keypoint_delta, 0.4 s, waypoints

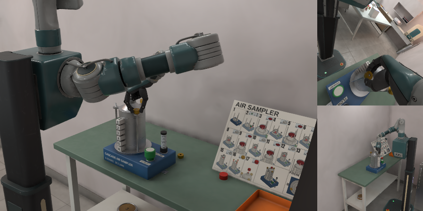R -89 514 1331, 0 100 0, -98 0 19, 19, tips 16 30 124, 24 64 125, 6 64 125, -10 43 56, -22 42 51. Base. Camera 772, 0 35 94, 100 1 0

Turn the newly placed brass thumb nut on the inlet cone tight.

R498499500480501491520500512t500505499i500498499m500498499r500500500l500500500 B500500500
